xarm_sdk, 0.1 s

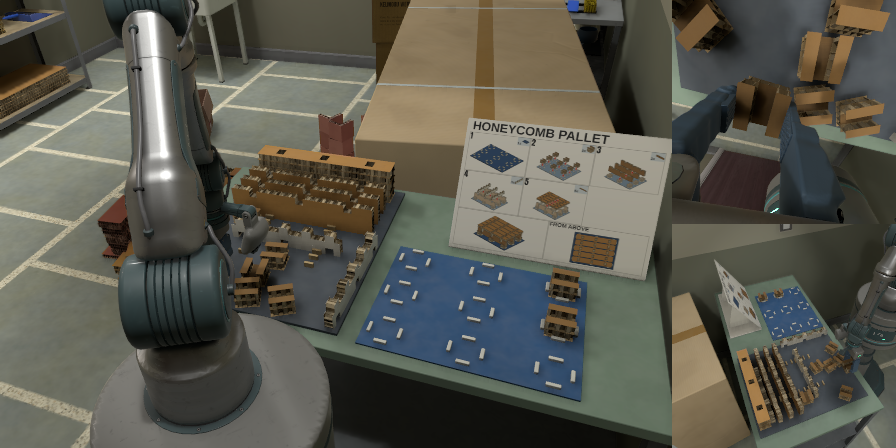R 392 -179 83, 0 0 -100, -82 -57 0, 54. Base. Camera -543 114 872, 69 -43 -58, -56 -83 -5
arm.set_servo_cartesian([391.8, -178.7, 83.3, -179.9, -0.1, -55.4])
arm.set_gripper_position(506)
base.move(0.0, 0.0, 0.0)

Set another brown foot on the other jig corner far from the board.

arm.set_servo_cartesian([348.6, -206.5, 94.5, -180.1, -0.1, -62.1])
arm.set_gripper_position(451)
base.move(0.0, 0.1, 0.0)
